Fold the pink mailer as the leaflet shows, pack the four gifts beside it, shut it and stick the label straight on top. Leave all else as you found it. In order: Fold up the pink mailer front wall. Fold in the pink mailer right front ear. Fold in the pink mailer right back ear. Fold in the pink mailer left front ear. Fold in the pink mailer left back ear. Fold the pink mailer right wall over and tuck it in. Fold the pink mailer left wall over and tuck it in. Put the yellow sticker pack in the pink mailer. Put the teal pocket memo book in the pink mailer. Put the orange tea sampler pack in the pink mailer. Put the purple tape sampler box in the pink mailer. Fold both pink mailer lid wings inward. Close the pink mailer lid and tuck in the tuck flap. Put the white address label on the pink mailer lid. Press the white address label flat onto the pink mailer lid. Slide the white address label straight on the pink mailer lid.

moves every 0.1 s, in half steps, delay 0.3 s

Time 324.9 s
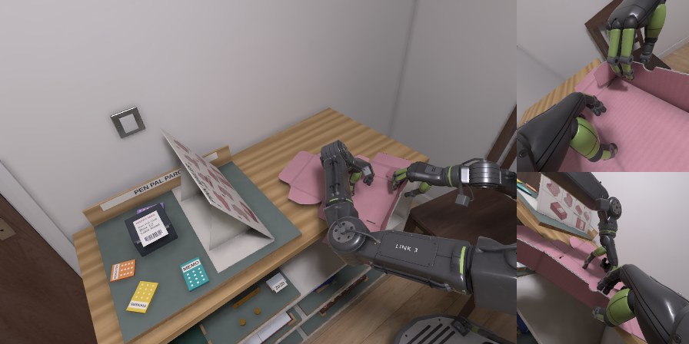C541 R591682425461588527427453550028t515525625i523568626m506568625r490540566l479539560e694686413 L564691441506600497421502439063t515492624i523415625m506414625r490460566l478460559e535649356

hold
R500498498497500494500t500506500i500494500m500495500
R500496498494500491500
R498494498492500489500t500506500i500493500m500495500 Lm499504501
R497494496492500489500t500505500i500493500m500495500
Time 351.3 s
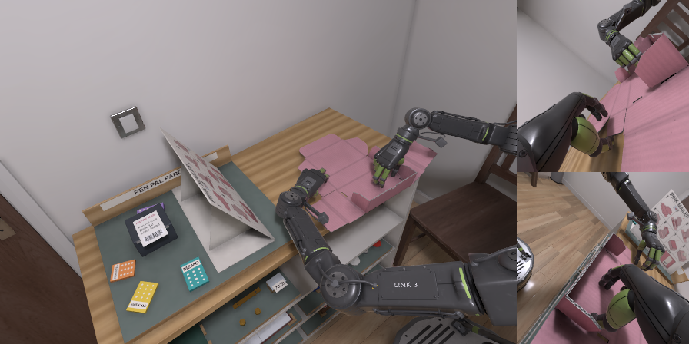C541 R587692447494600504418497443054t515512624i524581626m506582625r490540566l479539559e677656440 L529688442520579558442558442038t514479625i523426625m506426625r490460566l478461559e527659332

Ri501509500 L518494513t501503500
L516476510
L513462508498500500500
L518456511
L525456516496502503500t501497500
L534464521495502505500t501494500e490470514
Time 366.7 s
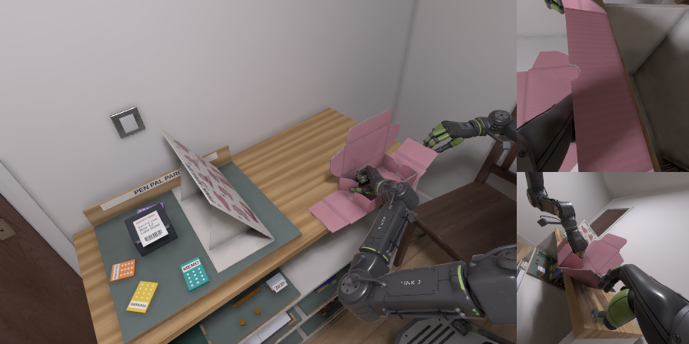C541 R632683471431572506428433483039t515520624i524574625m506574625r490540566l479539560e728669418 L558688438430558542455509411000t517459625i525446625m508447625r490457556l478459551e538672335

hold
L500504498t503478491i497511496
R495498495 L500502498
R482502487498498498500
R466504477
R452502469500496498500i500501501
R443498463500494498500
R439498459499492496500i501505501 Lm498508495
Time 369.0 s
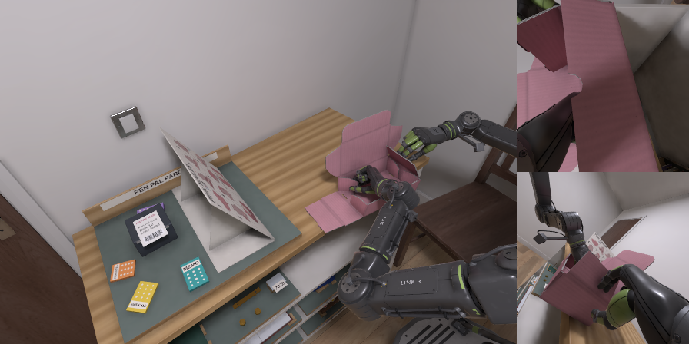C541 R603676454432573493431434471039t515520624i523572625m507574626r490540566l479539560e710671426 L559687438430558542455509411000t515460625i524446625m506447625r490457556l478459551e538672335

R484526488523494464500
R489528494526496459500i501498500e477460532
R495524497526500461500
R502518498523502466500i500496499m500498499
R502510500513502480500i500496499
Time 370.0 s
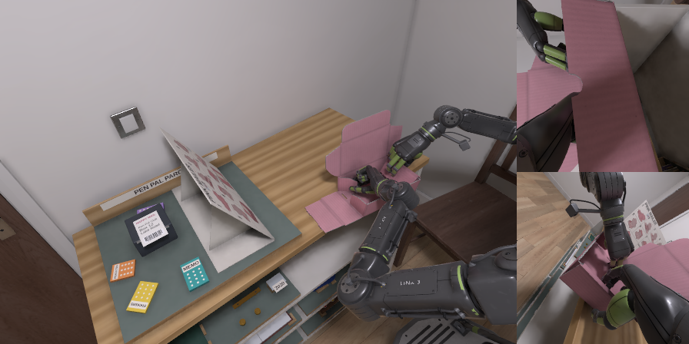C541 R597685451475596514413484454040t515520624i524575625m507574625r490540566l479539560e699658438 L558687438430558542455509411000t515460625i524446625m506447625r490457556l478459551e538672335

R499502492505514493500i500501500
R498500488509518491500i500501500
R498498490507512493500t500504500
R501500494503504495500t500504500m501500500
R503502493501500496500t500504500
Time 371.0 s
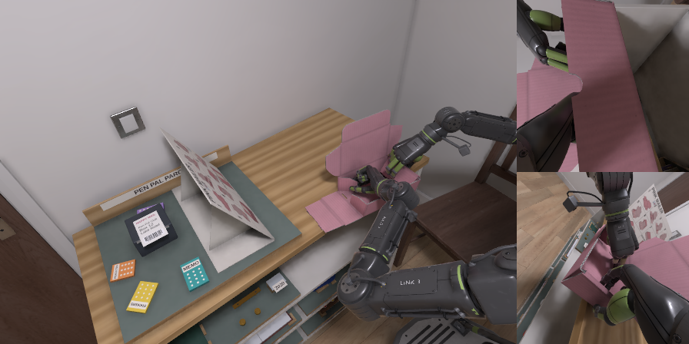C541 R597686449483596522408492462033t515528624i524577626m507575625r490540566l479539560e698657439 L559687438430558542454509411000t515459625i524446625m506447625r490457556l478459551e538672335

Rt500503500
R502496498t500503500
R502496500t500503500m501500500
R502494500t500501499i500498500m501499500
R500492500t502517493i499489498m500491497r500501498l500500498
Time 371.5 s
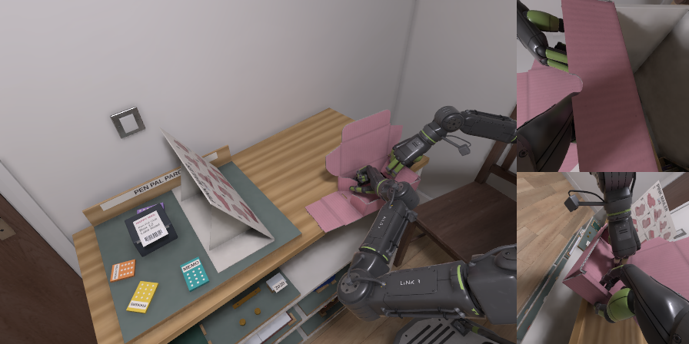C541 R598686449486596523408496462029t515533624i524578626m506576625r490540566l479539560e697656440 L559687438430558542454509411000t515459625i524446625m506447625r490457556l478459551e538672335

R500492498t504530486i498481496m499483495r500500497
Rt505536480i498478494m499481493r500500497l501500497
Rt504531483i499485496m500487496r500500497
Rt503529484i499487497m500487496r500500497l501501497
Rr500500497
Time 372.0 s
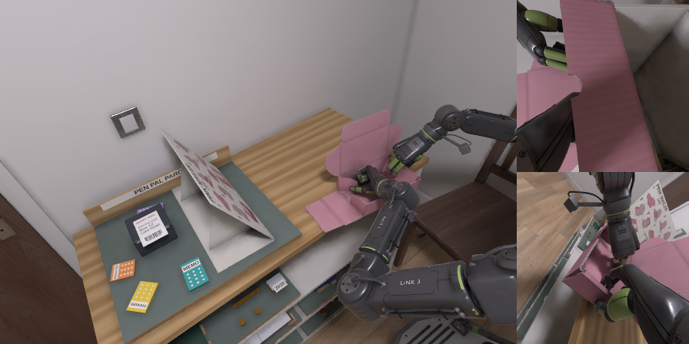C541 R598685449487597523408496462015t516540622i523570625m506570623r490540564l478539558e697656440 L558687438430558542455509411000t515460625i524446625m506447625r490457556l478459551e538672335

Rt503527485i499489497m499488496r500500497l500500498
R495494497t503529484i499488496m499487495r500500497l500500498 L504506497
R495492497t503530483i499487496m499486495l500500498
Rr500501498l500501498
R495492497l500501498 Lt504476490m500508497
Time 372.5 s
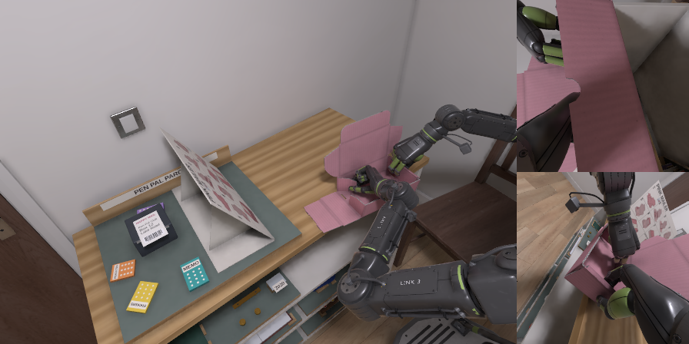C541 R598685449487597523408497462004t517546621i523564624m506565623r490540560l479540555e697656440 L558687438430558542455509411000t515460625i524446625m506447625r490457556l478459551e538672335

hold
Rt502530482r499501499l500501499
hold
hold
R494496503500496502500i498487495r500501499
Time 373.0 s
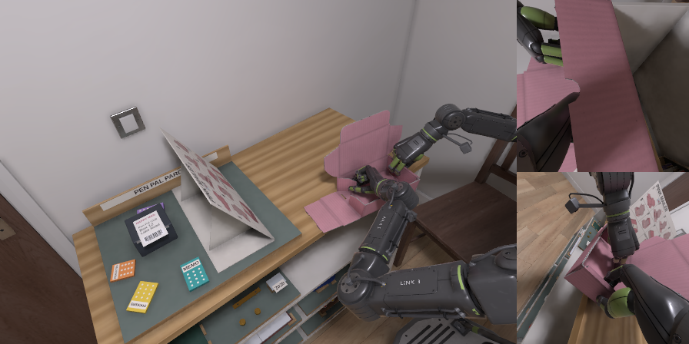C541 R598684449487597523408497462003t516546622i524564624m506565624r490541557l478541551e697655440 L558687438430558542455509411000t515460625i524446625m507447625r490457556l478459551e538672335

R492498511500492502500
R491496520500488502500
R490494528500484502500
R489494532500482502500
R489494530500482502500t502529483m500485493r500501500
R492492524500486502500
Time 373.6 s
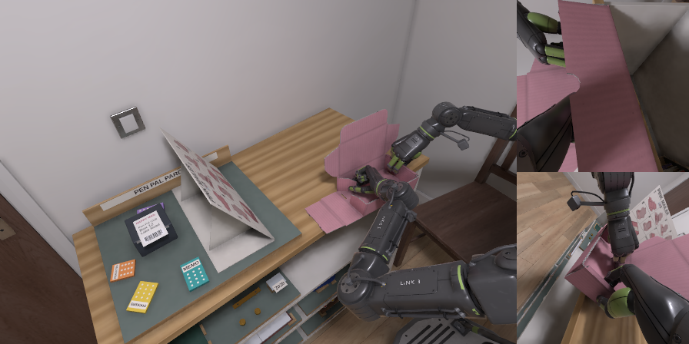C541 R598685453485596522411496455003t516546622i523564624m506565624r490542556l478542551e696655440 L558687438430558542455509411000t515460625i524446625m507447625r490457556l478459551e538672335

R494494515500492500500
R497494507500496500500
hold
R498496498
hold
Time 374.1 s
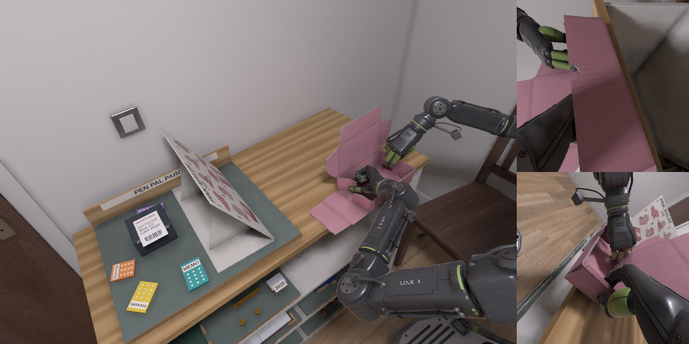C541 R596685460483597520417497445003t516546622i523564624m507565624r490543556l478542551e691653442 L558687438430558542455509411000t515460625i524446625m507447625r490457556l478459551e538672335

hold
Rt500521490i499490497m499489496
Rt500506497i500497499m500497499
Rt500499500i500501500m500501500 Lt505476489i498509497
Rt500498500i500503500m500502500
Rm500502500
hold
R501500496
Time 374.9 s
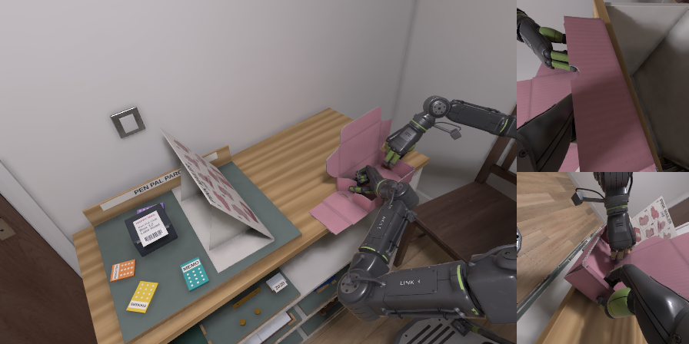C541 R596685460483596520417496445006t516544622i523565624m507565624r490543556l478542551e690653442 L558687438430558542455509411000t515460625i524446625m507447625r490457556l478459551e538672335

R499508484500504500500t500503498m500499499
R499516472500508500500t500504498i500498500
R500518476t500506497m500499499
R501520484t501508497
R501518492t502510497i499498499
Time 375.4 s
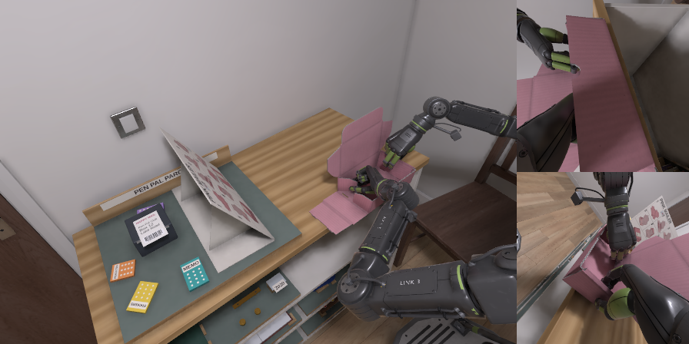C541 R595685459483597520416496446014t516539623i523568624m507568624r490543556l478542551e691654441 L558688438430558542455509411000t515459625i523446625m507447625r490457556l478459551e538672335

R499516494t501500500i500501500m500502501r500497510l501497508
R499516494t502504499i500499500m500500501r500497509l501498507
Rt502511497i500496500m499497500r500499505l500499503
R501518496t503517493i499492498m499493498r500501499l500501498
Rt503516494r500501498
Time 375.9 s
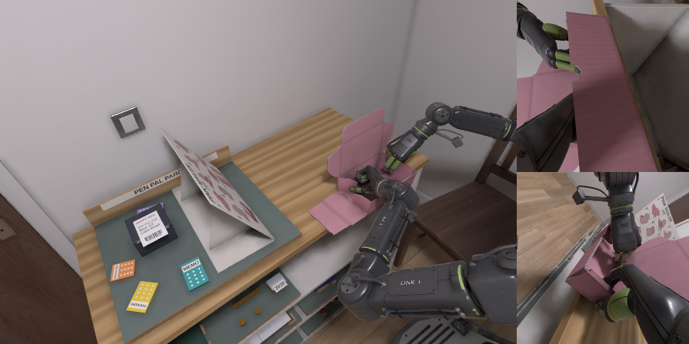C541 R596688456482596521415496448015t514537623i523567624m507568623r490542557l478541553e693656440 L558688438430558542455509411000t515459625i523446625m507447625r490457556l478459551e538672335

Rt502513496i500497500m500497500r500501498l501501498
Rt502510497i500499500m500500501r500501498l501501498
R501512494t501507498i500499500l500500499
R501500492t501502499i500500499m500500499r500499500l500499500
R500488490t500499500i500501500m500501499r500499501l500499501
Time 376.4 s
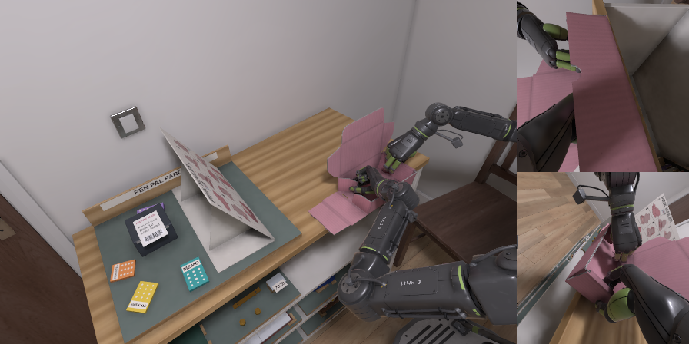C541 R596688456482596521415496448013t514537623i523565624m506565624r490543558l479541554e693656440 L558688438430558542455509411000t515459625i523446625m507447625r490457556l478459551e538672335

R496482490t500497500i500503500m500503499
R495480493t500495500i500505500m500505500r500500501l500500501
R495484493t500485500i500512500m500511501r500500502l500500502
R495490495t501484500i500513501m500509502
Rt501486500i500512501m500504502r500500502
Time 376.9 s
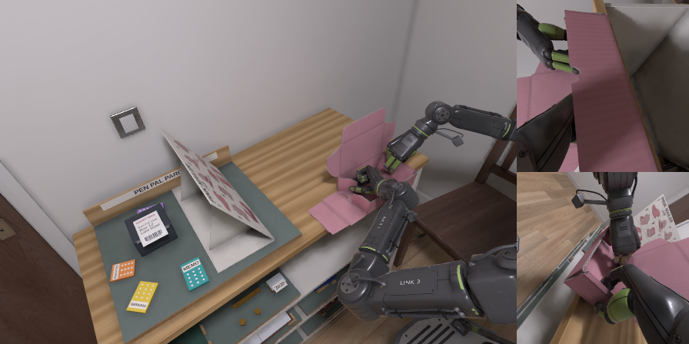C541 R595686455483597520415496448022t514531624i523569625m506567623r490542558l478540554e692655441 L558688438430558542455509411000t515459625i524446625m507447625r490457556l478459551e538672335

Rt501496500i501508500m500500501r500500502l500500502
Rt500501500i501499500
Rt500503500i500492500r499500502
Rm501500500r499500502l501500501
Rl501500501 Li498510496m499509495
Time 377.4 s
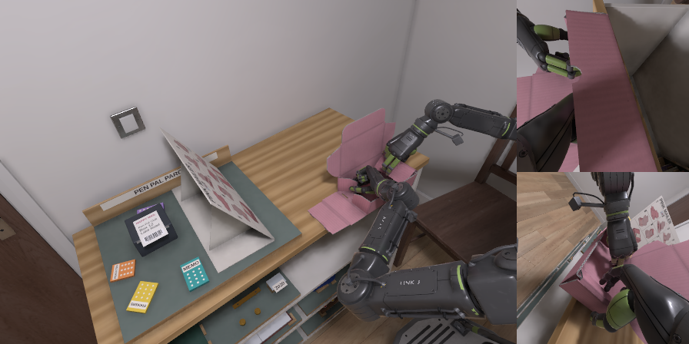C541 R594684454483596520415496448051t515515624i523584625m506576625r490542561l478540557e691654441 L558688438430558542455509411000t515459624i523446625m507447625r490457556l478459551e538672335

Ri500497500r500500502
R504498501i500497500l500499501
Ri500497500
Ri500497500r500499501
Ri500497500
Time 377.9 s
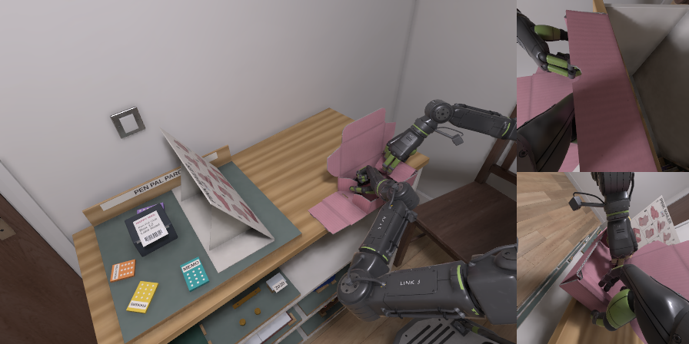C541 R594684454483596520415496448045t515517624i524578626m507576625r490542564l479540559e691655441 L558688438430558542454509411000t515459624i524446625m507447625r490457556l478459551e538672335

Rm500499500r500499501l501500500
R507504493500504502500t500504500i500499500m500495500
R518512485499508504500
R518510485497508505500t500504500m500495500
R513504494t500504501m499500500
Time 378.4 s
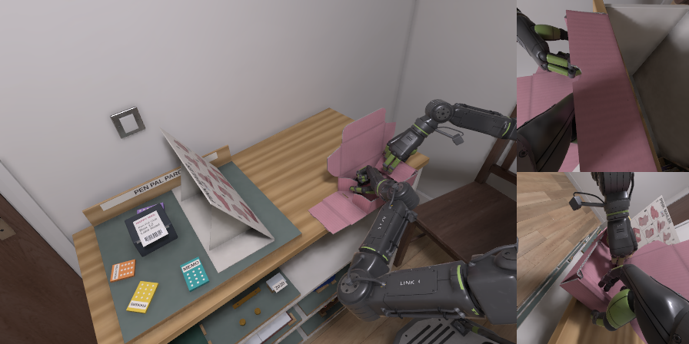C541 R595684454483596520415496448044t515517624i524577626m507576625r490541565l478539560e692654441 L558688438430558542454509411000t515459624i524446625m507447625r490457556l478459551e538672335

R506500501502502498500t500503500
R505500503t500504500
R504498501502500498500t500505500
R507498503
R507498503502500498500t500504500
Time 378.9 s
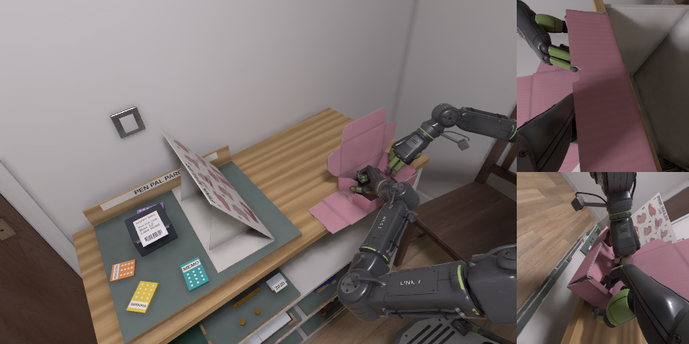C541 R598686452482596520412494452037t515523625i524576626m506574626r490541566l479539560e697656440 L559687438430558542454509412000t515459624i524446625m507447625r490457556l478459551e538672335

R507498503t500505500
R504496501
Rt500504500
R502496500t500504500
R502494498t500504500
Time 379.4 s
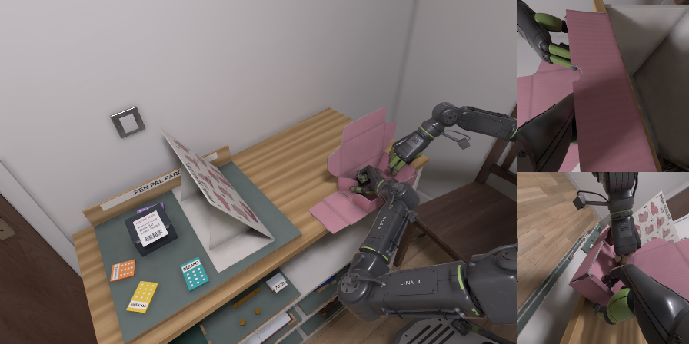C541 R599686453484596521412496452031t515530625i524577626m506575626r490541566l479539560e697656440 L559687438430558542454509412000t516459624i524446625m507446625r490457556l478459551e538672335

R500492498t499504500
Rt499504500
Rt500504500
Rt500504500
Rt500504500
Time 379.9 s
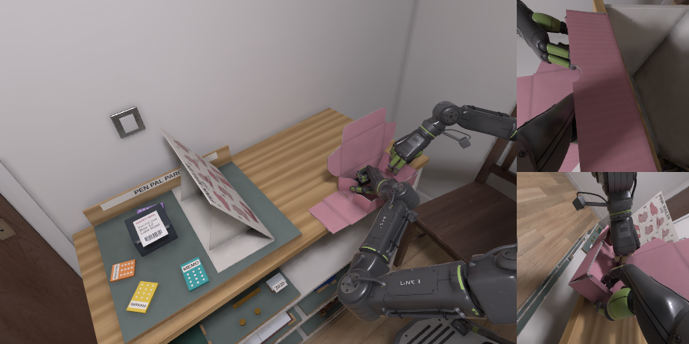C541 R599685453484596521412496452026t515535625i524577626m506575626r490541566l479539560e697655440 L559687438430558542454509412000t516459624i524446625m507446625r490457556l478459551e538672335

Rt501509497i499494499m500494498
Rt503523489i499486497m500486495r500500498l500501498
Rt505536479i498479495m500480492r500500497l501500497
Rt505534478i498483495m500483493l501500497
R497494496500500500500t504529482i499487496m499485494r500500497l501500497
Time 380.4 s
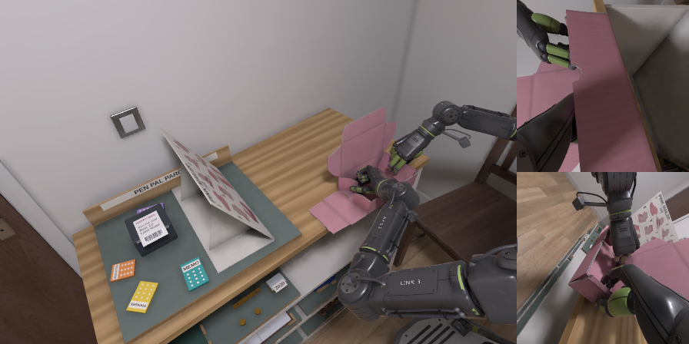C541 R599685453484596521412496452018t515540625i523574625m506573625r490541566l479539559e697655440 L559687438430558542454509412000t515459624i524446625m507446625r490457556l478459551e538672335

Rm499485495r500500497
R497492496t503528483l500500498
Rr500501497l500500498
R497492496l500501498
hold
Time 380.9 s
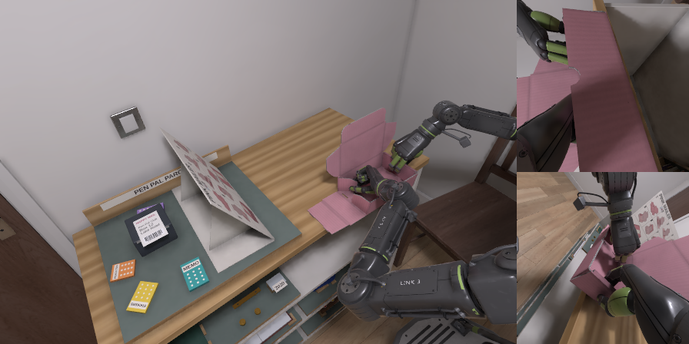C541 R600685454485596521412497452003t516548621i523566624m506567623r490541561l479539555e697655440 L558687438430558542455509411000t515459624i524446625m507447625r490457556l478459551e538672335

Rr500501498l500501498
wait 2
Rt502525485i499489497m499487495r500501498l500501499
Rt501518490i499493498m500491497
Rt500514493i499495499m500493498 Lt505477490
R498498498t500511495i499497499m500494498
R495504497t499509496i500498499m500495498
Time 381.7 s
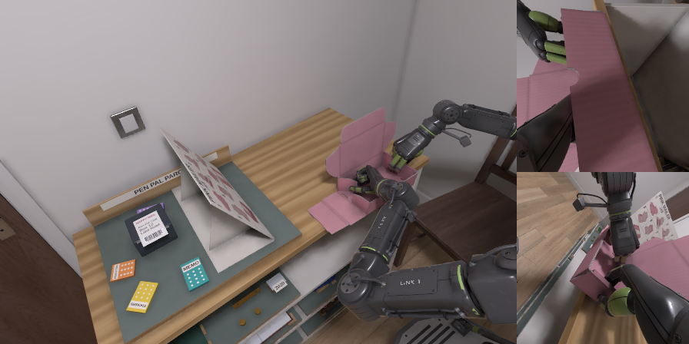C541 R600685453485596521412497452004t516548621i524566624m506567624r490543556l478541551e697655440 L558687438430558542455509411000t515459624i524446625m507447625r490457556l478459551e538672335

R493510495500502500500t499507497i500499500m500496499
R495514493t499507497m500497499
R497514494t499507497i500500501m500498499
R497516494t499506498m500499500
R497518496t500506498
R497520496
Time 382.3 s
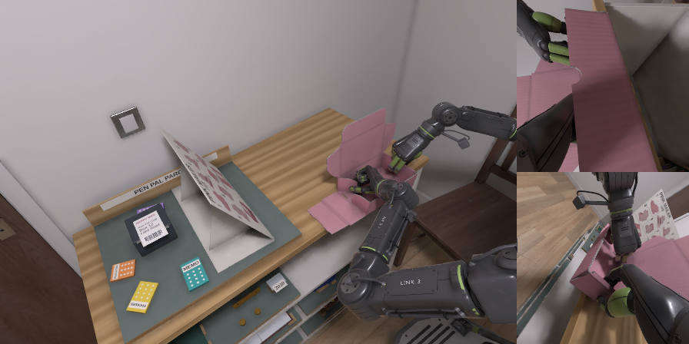C541 R599686453485596522412496453006t515546622i523566624m506566624r490543556l478542551e697656440 L558688438430558542455509411000t516459624i524446625m507447625r490457556l478459551e538672335

R499520496t501509497i500499499m500498500
hold
Rt502510497
hold
hold
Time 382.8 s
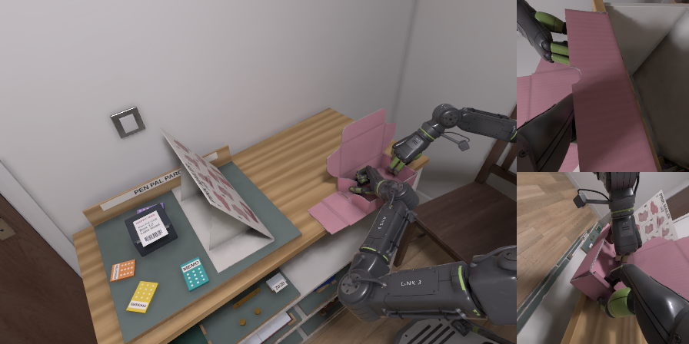C541 R599687453483596522412496453007t514544623i523566625m506566624r490543555l478542551e697656439 L558688438430558542455509411000t516459624i524446625m507447625r490457556l478459551e538672335

hold
hold
R499522496t502509497
R497524494497498496500t501504499m500499500
R495524495t500499500m500501500
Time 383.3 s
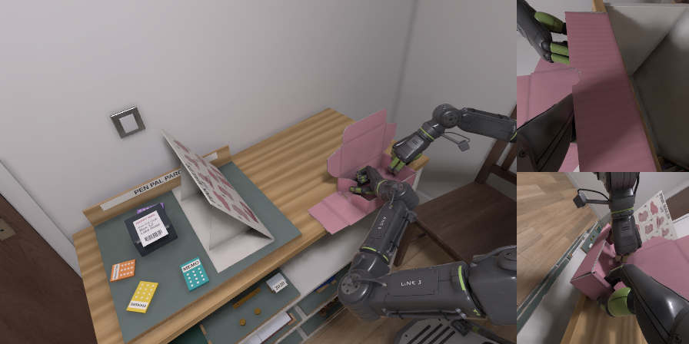C541 R599687453483596523412496453007t514544623i523566624m507566624r490543555l478542551e697656439 L558688438430558542455509411000t516459624i524446625m507447625r490457556l478459551e538672335

R495524493t500498500i500503500m500503500
R497524494t500499499i500502500
R499524496i500498500m500498500
R501524496i500494500m500494500
Rt501504499i500493500
R504524497t501505499m500497500
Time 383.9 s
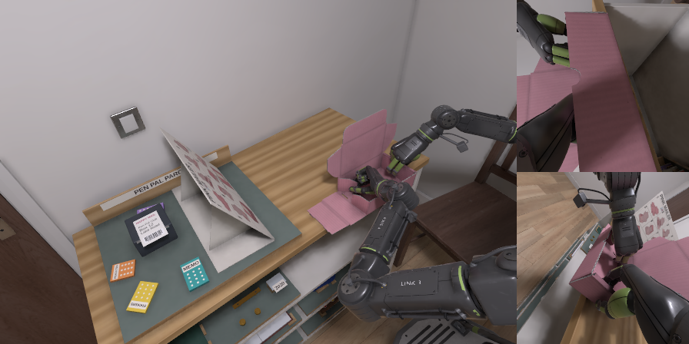C541 R597688453483596522412495452015t513537625i523568624m507568624r490543554l478542551e696657439 L558688438430558542455509411000t516459624i524446625m507447625r490457556l478459551e538672335

R504526497t501506499r500500502
Rt501507498
Rt501508498r500500503
Rt501508497
Rt501509497r500499503
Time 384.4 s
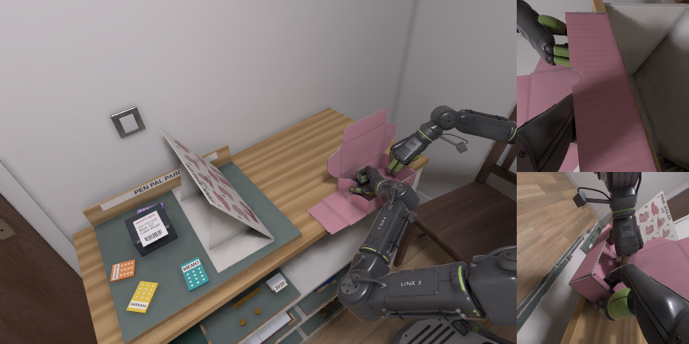C541 R597688453482596523412495452010t513536625i523561624m507562624r490543554l478542551e696657439 L558688438430558542455509411000t516459624i524446625m507447625r490457556l478459551e538672335

Rt501509497r500499503
Rt502510497
hold
Rt502511497r500500503
hold
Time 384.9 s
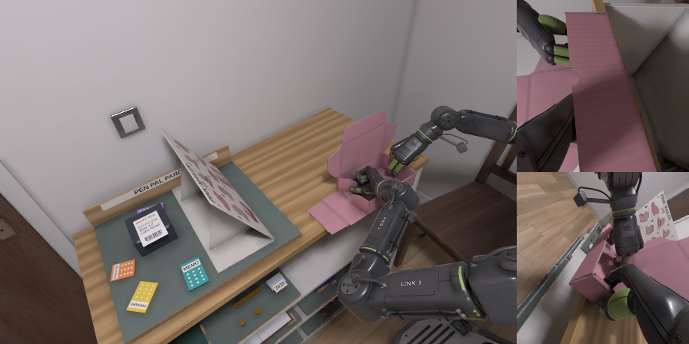C541 R597688453482596523412495452009t513537624i523560624m507562624r490543554l478542551e696657439 L558688438430558542455509411000t516459624i524446625m507447625r490457556l478459551e538672335

Rt502512496
hold
hold
Rt503512496r499499503
R501522496i500501500m500501500
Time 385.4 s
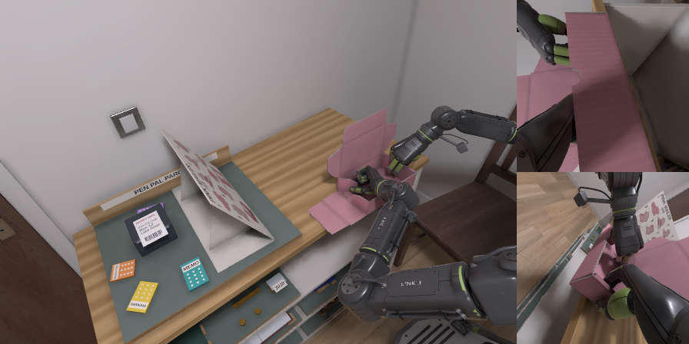C541 R597688453482596523412496452008t513538624i523560624m507562624r491543555l478542551e696657439 L558688438430558542455509411000t516459624i524446625m507447625r490457556l478459551e538672335

R501516496t502490498i500513501m500512501r499499505l500499501
R501506494t503485498i500514501m500513501r500498511l501498505
R501498494t503481499i500512501l501499504
R501492496t500486501m500504500r500500514
R499488496t499492502m500502500l501498503
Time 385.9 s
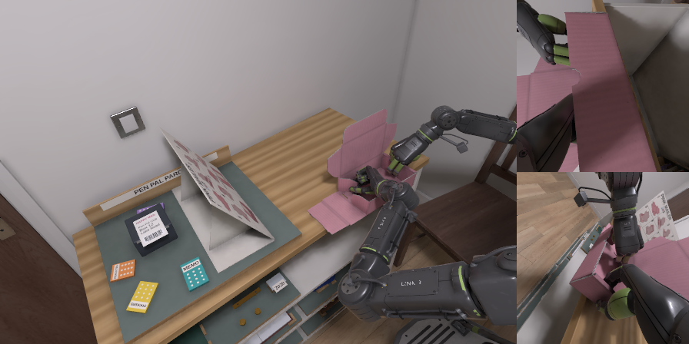C541 R597688453483596523412496452012t514537624i523563624m507565624r490542556l478541551e696657439 L558688438430558542455509411000t516459624i524446625m507447625r490457556l478459551e538672335

R499486496i500501500r499501508l501498503
R497488496r499501506
R497490496r500500498l500500501
R497492496r501499495l500501501
R497494496
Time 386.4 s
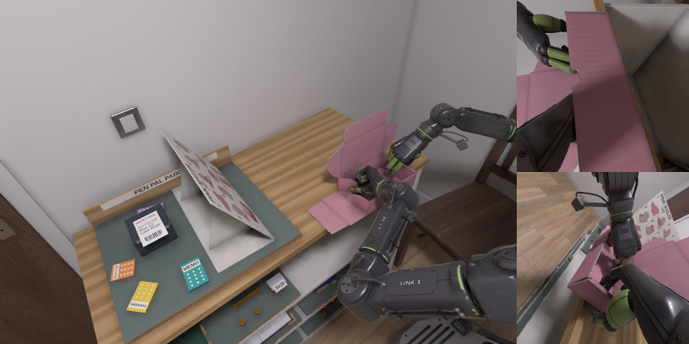C541 R597686452484596521412496452043t515517624i523575625m507576625r490541572l479538557e695656440 L558688438430558542455509411000t516459624i524446625m507447625r490457556l478459551e538672335

hold
R500498498r500500498l500500501
Rr500500498
Rr500500498
Rr500500498 Lt504482493i498508497m498507497
